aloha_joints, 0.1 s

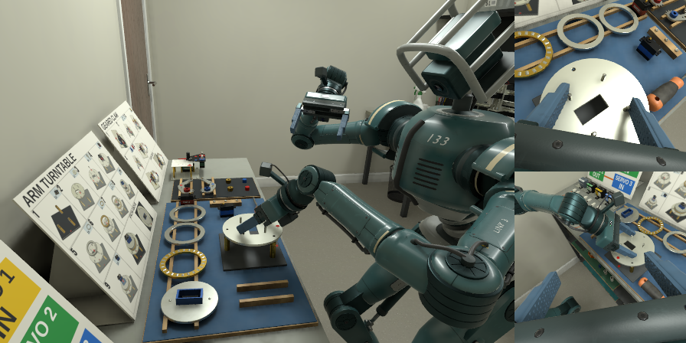R joints 66 45 -20 138 -89 88 23, 350 -99 290, 44 69 -57, 86 -52 4, 110. L joints 76 34 -78 109 -124 57 34, 525 1 95, 52 -51 -68, -71 -71 -1, 78. Torso joints 284. Base. Camera 650 693 495, -17 -92 -36, -98 17 3
[1.328, 0.594, -1.355, 1.904, -2.165, 0.999, 0.592, 0.71, 1.144, 0.792, -0.351, 2.413, -1.551, 1.528, 0.402, 1.00, 0.284, 0.000, 0.000, 0.000]

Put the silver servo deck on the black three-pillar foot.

[1.325, 0.588, -1.356, 1.903, -2.172, 0.998, 0.598, 0.62, 1.144, 0.792, -0.350, 2.414, -1.550, 1.528, 0.402, 1.00, 0.285, 0.000, 0.000, 0.000]
